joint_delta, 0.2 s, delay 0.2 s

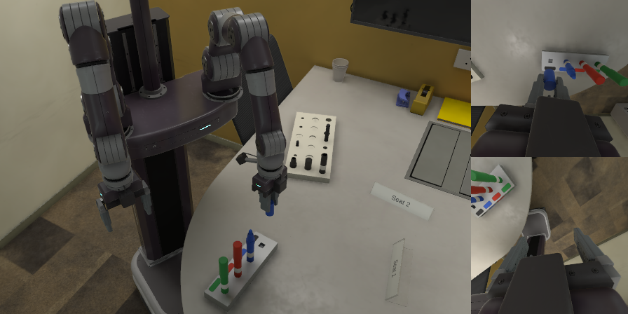R joints 15 4 27 118 0 30 -14, 342 -263 318, 0 0 -100, 0 -100 0, 94. L joints -12 25 35 93 -2 27 29, 434 110 228, 1 1 -100, 26 -96 -1, 24. Torso joints 809. Base. Camera 1148 -443 1184, -64 40 -65, 54 84 -1

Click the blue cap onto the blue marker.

R500500500500501500499500 L414551476440510534522476 B500500500
